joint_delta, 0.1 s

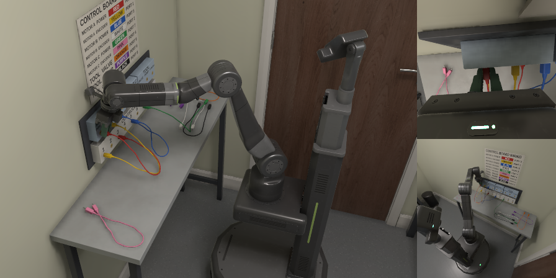R joints -31 34 51 -8 81 31, 640 232 213, 28 0 -96, -1 -100 0, 13. Torso joints 274. Base. Camera -84 1382 1177, 22 -77 -60, -96 -29 1

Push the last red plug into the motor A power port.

R503507489499498496487 B500500500
